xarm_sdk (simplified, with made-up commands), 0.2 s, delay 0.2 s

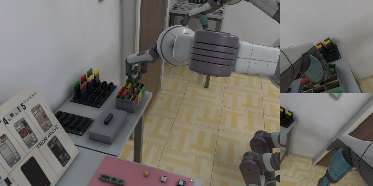R 601 -5 240, 0 0 -100, 100 0 0, 119, tips 21 -14 152, 30 130 154, 6 130 155. L 723 359 95, 14 5 -99, -90 -40 -15, 0, tips 21 -46 153, 24 -70 155, 9 -56 79. Base. Camera 84 1313 738, 45 -72 -53, -83 -55 4
right.set_servo_cartesian([600.6, -4.9, 240.3, -180.0, 0.0, 89.9])
right.set_gripper_position(850)
right.move_thumb(21.3, -13.5, 151.9)
right.move_index(30.0, 129.6, 153.6)
right.move_middle(5.7, 130.3, 154.5)
left.set_servo_cartesian([723.1, 359.3, 95.2, -171.5, -0.5, -66.0])
left.set_gripper_position(0)
left.move_thumb(21.3, -45.8, 153.2)
left.move_index(24.3, -70.2, 155.2)
left.move_middle(8.9, -55.6, 78.8)
base.move(0.0, 0.0, 0.0)

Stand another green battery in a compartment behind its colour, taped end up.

right.set_servo_cartesian([601.1, -4.9, 240.0, -179.9, 0.0, 89.9])
left.set_servo_cartesian([723.2, 359.3, 92.2, -171.6, -0.5, -65.9])
left.move_thumb(21.3, -44.8, 153.1)
left.move_index(24.3, -71.3, 155.2)
left.move_middle(8.9, -55.6, 78.7)
base.move(-0.1, 0.0, 0.0)
